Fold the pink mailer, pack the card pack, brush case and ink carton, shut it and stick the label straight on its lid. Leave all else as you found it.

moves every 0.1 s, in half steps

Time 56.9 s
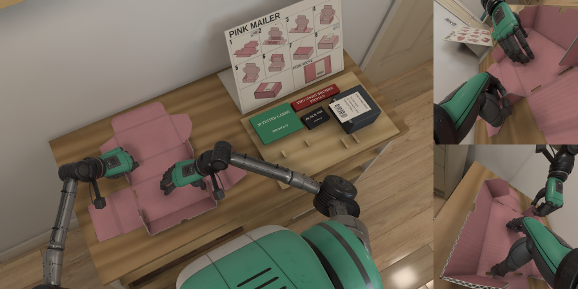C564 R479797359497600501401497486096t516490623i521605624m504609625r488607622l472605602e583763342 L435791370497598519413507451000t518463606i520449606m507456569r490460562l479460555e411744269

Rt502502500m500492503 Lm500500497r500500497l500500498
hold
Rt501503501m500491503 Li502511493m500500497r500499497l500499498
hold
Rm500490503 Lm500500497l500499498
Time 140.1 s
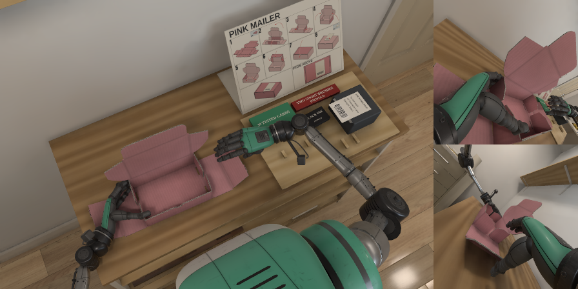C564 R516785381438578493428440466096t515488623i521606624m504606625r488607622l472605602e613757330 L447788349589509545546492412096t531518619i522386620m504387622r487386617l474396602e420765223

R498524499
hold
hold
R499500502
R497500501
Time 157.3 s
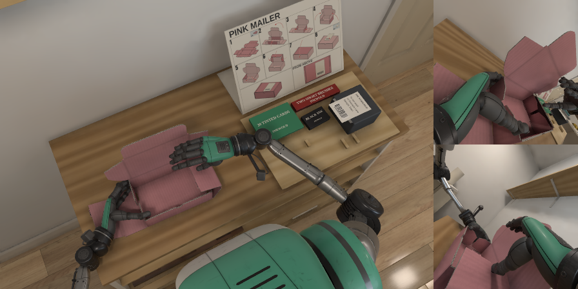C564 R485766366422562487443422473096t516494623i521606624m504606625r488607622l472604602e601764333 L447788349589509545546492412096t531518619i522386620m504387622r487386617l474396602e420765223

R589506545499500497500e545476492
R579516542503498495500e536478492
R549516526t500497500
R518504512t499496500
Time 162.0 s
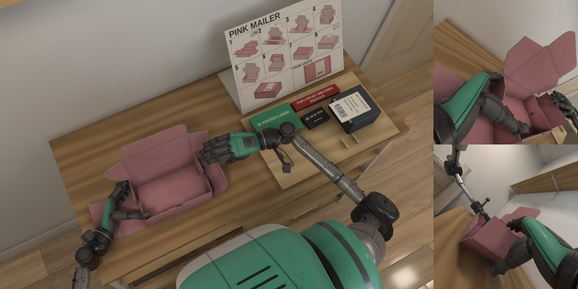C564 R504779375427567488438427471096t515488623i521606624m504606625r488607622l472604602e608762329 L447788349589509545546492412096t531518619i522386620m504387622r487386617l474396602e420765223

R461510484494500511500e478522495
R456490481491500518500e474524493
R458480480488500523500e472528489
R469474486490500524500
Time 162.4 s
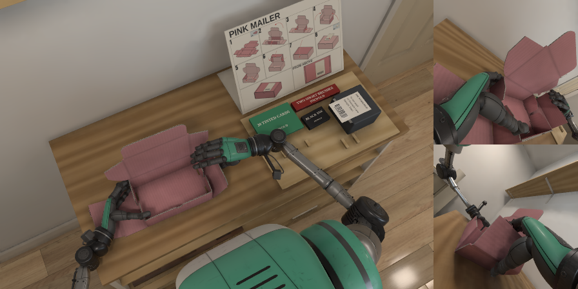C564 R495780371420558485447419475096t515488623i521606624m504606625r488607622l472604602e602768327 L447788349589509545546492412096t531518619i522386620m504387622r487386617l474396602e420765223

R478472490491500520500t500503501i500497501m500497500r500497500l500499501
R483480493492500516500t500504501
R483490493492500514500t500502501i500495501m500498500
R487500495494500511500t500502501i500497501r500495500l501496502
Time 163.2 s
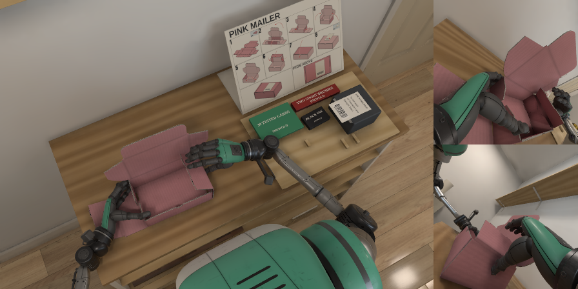C564 R490776368412544481460410481094t515491624i521600626m504601625r488601622l473597606e597773324 L447788349589509545546492412096t531518619i522386620m504387622r487386617l474396602e419765223

R497500501t500504501
Rt500504500l499504498
R497502501t500503500i500498500r500497500l499502499
R499504502501502503500t500507502i500497501m500498500
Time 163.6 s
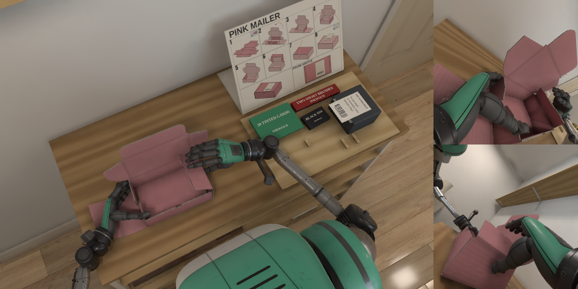C564 R490776368412543481460410482093t515493624i521600626m504601625r488601622l473598606e597773324 L447788349589509545546492412096t531519619i522386620m504387622r487386617l474396602e419765223

R498506504500504504500t500514503i500494501m500495500r500495500l500499501
R498506504500506504500t501523502i500490501m500493500
R498506504501506503500t500519501r500496500l500499500
R497508501504506502500t500519500i500494500m500496500
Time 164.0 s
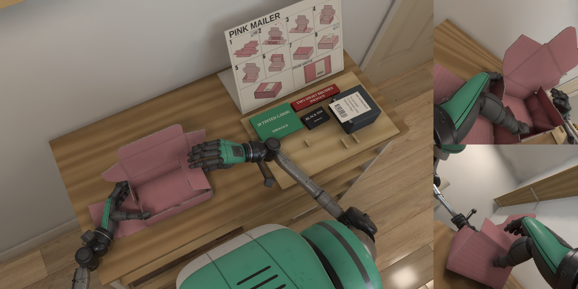C564 R491777369410542485461410482071t515507626i521590627m504594625r488596622l473596607e597774322 L447788349588509546547492412096t531519619i521385619m504387622r487386617l474396602e420765223

R496508500504508502500t500511500i500497500m500497500r500496500l500497501
R495508502503508504500t501514499i500495500m500495500r500496500
R494508503504510502500t501510499i500497500r500496500l500497502
R494508503506512501500t501513498i500495499m500496500r500497500l500497501
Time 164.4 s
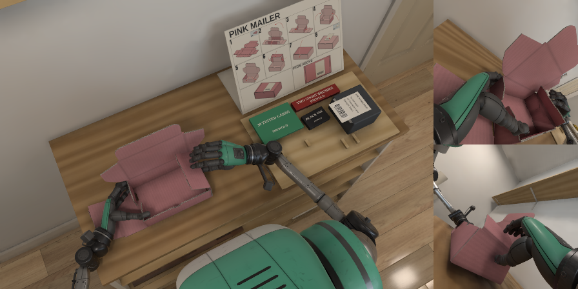C564 R491778370409541491460410482059t516513626i521585627m504589625r488591622l472593608e598775320 L447788349588509546547492412096t531519619i521385619m504387622r487386617l474396602e420765223

R493508501508512498500t500509498m500496500r500495500l500495502
R491506500511512497500t500515497i500492498m500492499r500495500l500495501
R488506501515514490500t501515497i500491498m500490499r500493500l500494501e518492496
R485508499518514480500t500493499i500501499m500497500l500498500
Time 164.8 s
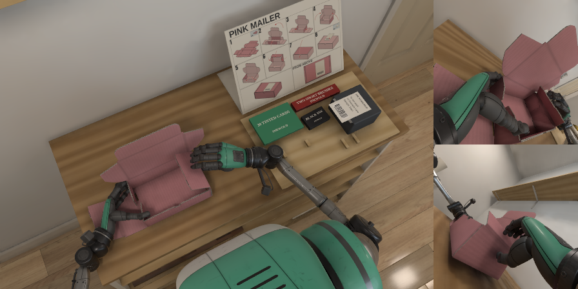C564 R491780370411546503455413479044t515520624i521578625m504581625r488585622l473586609e600775318 L447788348588509546547492412096t531519619i521385619m504387622r487386617l474396602e420765223

R483508498520512475500t500494500i500502500m500498500l500497500
R485510499524512472500t500493501m500500501r499497500l500497500
R488508501525512475500t500502500i500499500m500500501l500499500
R491506500520510479500t500509500i500496500m500499500r500493500l500495500
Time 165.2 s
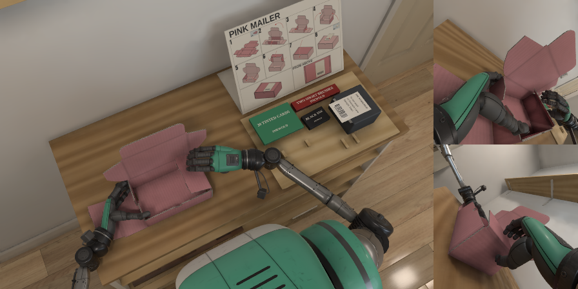C564 R489782371422560518438427471052t515513624i521580625m504580625r487581622l473583610e606769321 L447788349588510546547492412096t531518619i522385619m504387622r487386617l474396602e419765223

R491506500518508483500l500494500
R491506500518508483500i500496500r500495500l500494500
R489508499521508482500t500506499i500496500m500498500r500497500l500496500
R489510499522508480500e518454539
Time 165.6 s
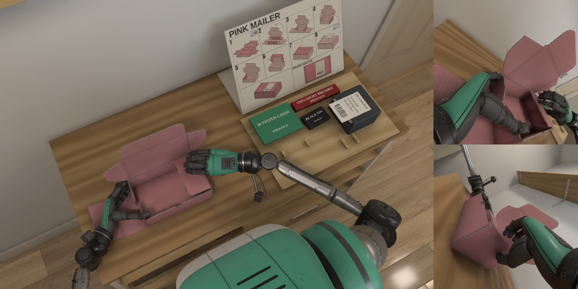C564 R488783371431566531428440466045t515517624i521576625m504578625r487574622l472576610e610763326 L447788349588510546547492412096t531518619i522385619m504387622r487386617l474396602e419765223

R491512500523506478500t500506499i500497500m500498500r500498500
R491514500524506476500
R492514498526506477500t501506500i500497500m500498500r500498500l500498500
R492514498526506477500i500497500
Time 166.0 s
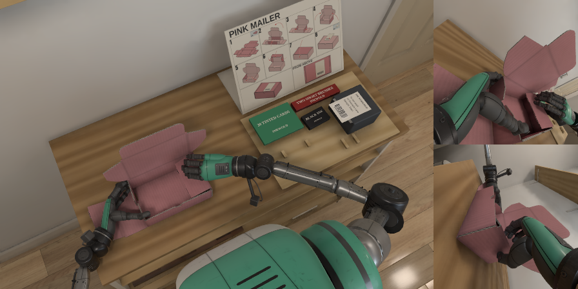C564 R487785371443569546418458461040t515520624i521574625m504576625r487572622l472575610e613753334 L447788349588510546547492412096t531518619i522385619m504387622r487386617l474396602e419765223

R491516500525506475500i500497500m500498500r500498500l500498500
R494520503524504472500t501507500i500497500m500498500r500498500l500498500
R495520504524504472500t502508499i500496500m500497500r500498500l500498500
R498520504524504472500t502510498i500495499m500497499r500498500l500497500
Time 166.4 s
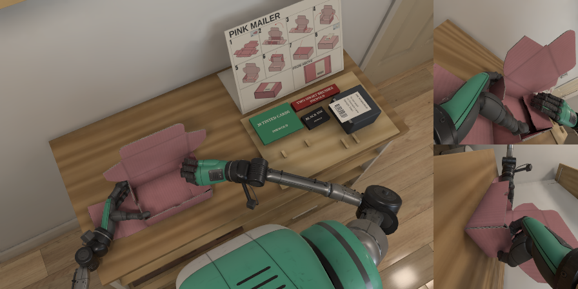C564 R487787371457568559411481458034t515523624i521571625m504574625r488570622l472572610e609758333 L447788349588510546547492412096t531518619i522385619m504387622r487386617l474396602e419765223

R498520504520502475500t502510498i500494499m500496499r500497500l500497500
R502518505513502480500t502510498i500495499
R503516506508500484500t503511498i500496499m500497500l500498500
R503516506505500487500t502511498i500496499m500497500r500498500
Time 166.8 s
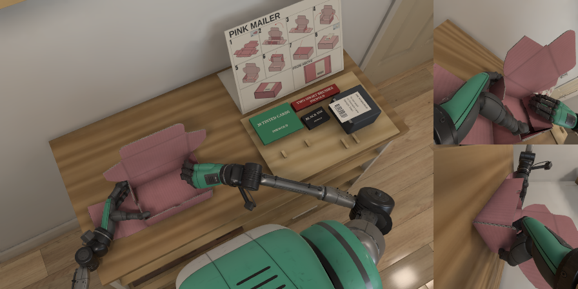C564 R488790372467566567409498458024t515529623i520566624m504570624r488567622l472569610e606760333 L447788349588510546547492412096t531518619i522385619m504387622r487386617l474396602e419765223

R503516506503500490500t502510498i500495499l500498500
R503516506499500493500t502511498i500493499m500497500r500498500l500498500
R505516507i500492499m500497500r500498500l500498500
R507516508500502496500t503512497i500491498m500497500r500498500l500498500
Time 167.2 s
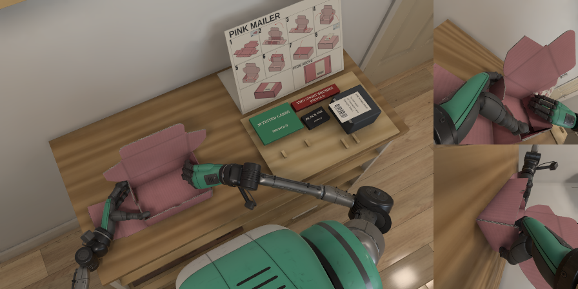C564 R488790373469566568410502457018t514533623i520566624m504566624r488565622l472567610e606760333 L447788348588510546547492412096t531518619i522385619m504387622r487386617l474396602e419765223

R505516507500502496500t504513496i500489497m500497499r500498500l500497500
Rt504513496i500487497m500497499r500498500
Rt504513496i500487497m500497499r500498500
Ri500487497l501499500
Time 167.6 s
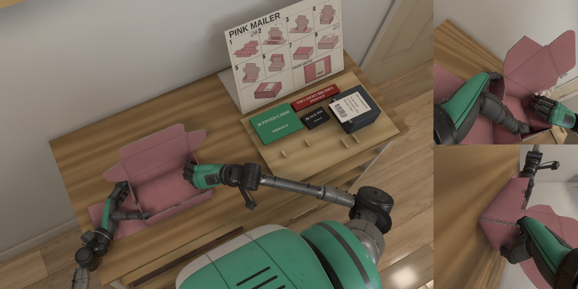C564 R489791373470566569410503457013t514535622i520564624m504563623r488562622l472564610e606760333 L447788348588509546547492412096t531518619i522385619m504387622r487386617l474396602e419765223

Rt504514495i500487496m500497499r500498500l501498500
Rt505515495i500487496m500497500
hold
hold
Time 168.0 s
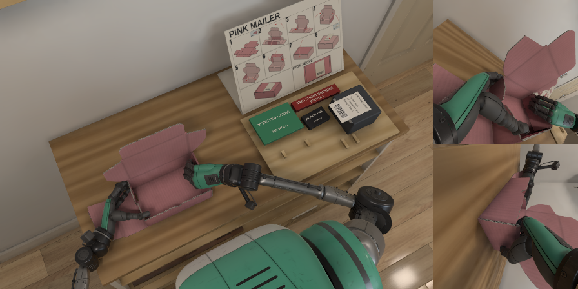C564 R489791373470566569410503457012t514535622i520563625m504562624r488560622l473562610e606760333 L447788348588510546547492412096t531518619i522385619m504387622r487386617l474396602e419765223

R496518512498498499500t506518493i500485495m500497498
R492524514497496501500t506522491i500483494m500496498
R494522515494496508500t506524490i500483494m500496498r500499500l500499500 L504520500
R497516510487498516500t507524490
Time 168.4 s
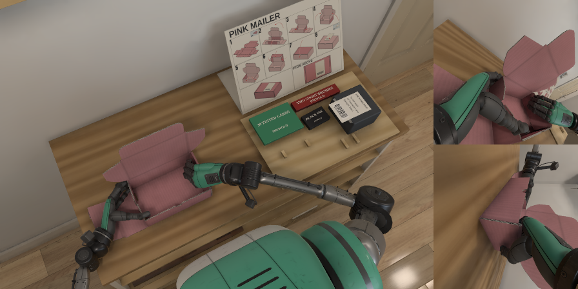C564 R488792374466566567410500455008t513536622i521559623m504559622r488560622l473562610e606760334 L447788348588510546547492412096t531518619i521385619m504387622r487386617l474396602e420765223

R500514509482498525500t505526489i499487496m500497500
R498512508483500527500
R498512508489500517500m500496499r500495498
R496510507494500506500t507525489m500494498r501493497l500498499
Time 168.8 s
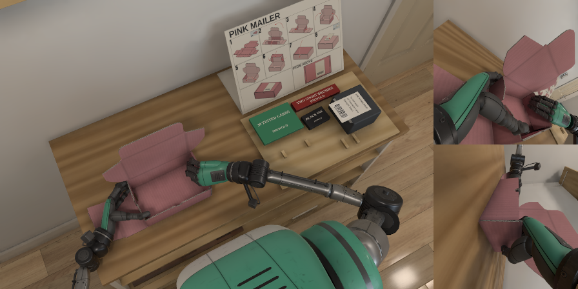C564 R489792374455565561412482456007t511537622i521559624m504561624r487562622l473562610e610757333 L447788348588510547547492412096t531518619i521385619m504387622r487386617l474396602e420765223

hold
R494510506
hold
R494512506500502496500t504513496i500493498m500497499r500497499l500499500
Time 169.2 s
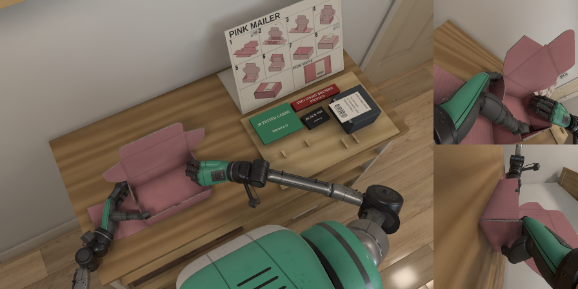C564 R489792374455565561412481455007t511537622i521559624m504560624r488561622l472561609e610756333 L447788348588510547547492412096t531518619i521385619m504387622r487386617l474396602e420765223

R493514505505502487500t501500500i500500501m501500500r499500500l500500501
R493518505509500480500t500499500i500501500m500501500r500501500l500501500
R493518505511500472500t500499500i500502500m500502500r500502500l500502500
R495514504513502471500t501500499i500501499m500503500r501503500l500503499
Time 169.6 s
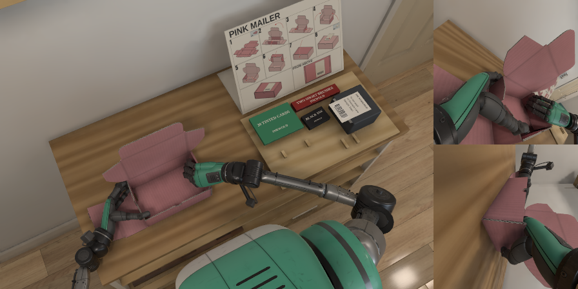C564 R488794374465567566411498455014t510534622i521562625m504562624r487562622l472563609e607759334 L447788348588510547547492412096t531518619i522385619m504387622r487386617l474396602e420765223

R496508503512502473500t501499499i500501499m500503500r500503500l500503500
R498506504508500481500t505496502i500501500m500498501r500494499l500495500
R501502503501500494500t504495503i500502501r500494499l500495500
R501500503494500511500i500502501r500494500l500494500
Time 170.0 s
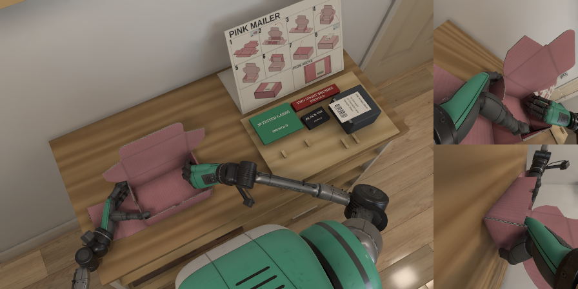C564 R488794374471567569411508455020t514529624i521566625m504562625r488559621l472560609e603761335 L447788349588510546547492412096t531518619i522385619m504387622r487386617l474396602e420765223

R503498504487500525500t501500500m500501500r500500501l500500499
R503496506483500532500t502514496i500493498m500498499r500499500l500502500
R503496506482500534500t503526491i500487496m500494497r500500499
R503498506487500525500t504531487i499483494m500491496
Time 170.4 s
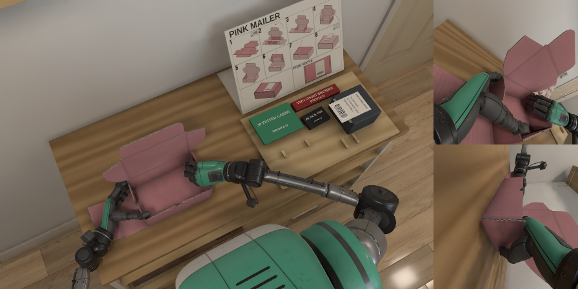C564 R488793374458567561412485456012t515534623i521561624m504561625r487561622l472561609e608758333 L447788349588510546547492412096t531518619i522385619m504387622r487386617l474396602e420765223

R503498504494500515500t503528488i499487496r500495498
R499498502499500506500t503528488i499488496m500491497r501492497l500497499
hold
R498498504t504528487r501492497
